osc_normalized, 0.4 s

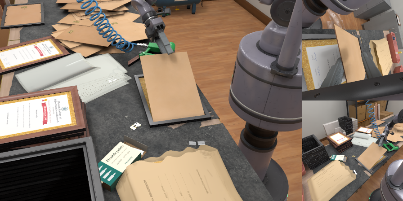R 424 124 146, -73 41 -55, -38 43 82, 42. Camera -76 1165 802, 38 -69 -62, -87 -50 2

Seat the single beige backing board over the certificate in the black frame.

[0.111, -0.100, -0.392, -0.293, -0.270, 0.002, 0.24]
